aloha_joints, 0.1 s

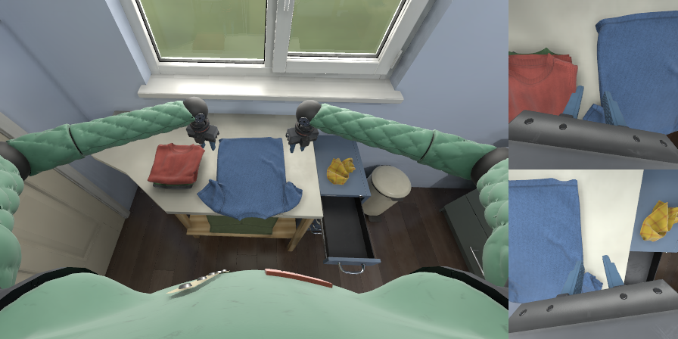R joints 52 45 -76 107 58 -81 48, 693 -180 911, 6 2 -100, 21 -98 -1, 35. L joints 55 46 -79 105 60 -78 43, 707 192 912, 6 -3 -100, -28 -96 1, 36. Torso joints 893. Base. Head 0 57. Camera 134 0 1637, 53 0 -85, 0 -100 0
[0.952, 0.795, -1.383, 1.832, 1.046, -1.368, 0.751, 0.32, 0.902, 0.781, -1.335, 1.862, 1.004, -1.412, 0.846, 0.32, 0.893, 0.000, 0.000, 0.000, -0.002, 1.001]

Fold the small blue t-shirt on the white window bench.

[0.958, 0.740, -1.362, 1.724, 1.077, -1.361, 0.775, 0.32, 0.916, 0.714, -1.316, 1.742, 1.034, -1.406, 0.870, 0.32, 0.893, 0.000, 0.000, 0.000, 0.000, 1.000]
